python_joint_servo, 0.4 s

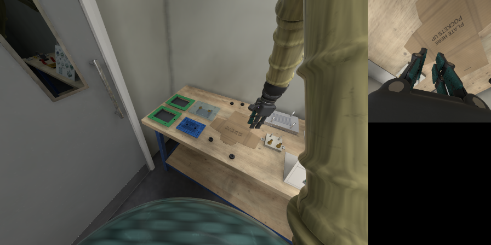R joints 146 -9 -25 117 35 -39 46, 634 -371 114, 1 0 -100, 100 -2 1, 24. Torso joints 595. Base. Camera 132 3 597, 72 3 -70, 4 -100 0
arm.servo_j([2.542, -0.157, -0.439, 2.045, 0.611, -0.675, 0.799])
arm.gripper.move(0.024)
torso.move(0.595)
base.move(0.000, 0.000, 0.000)

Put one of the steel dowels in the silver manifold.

arm.servo_j([2.499, -0.075, -0.582, 2.010, 0.629, -0.694, 0.888])
base.move(0.000, 0.000, 0.001)
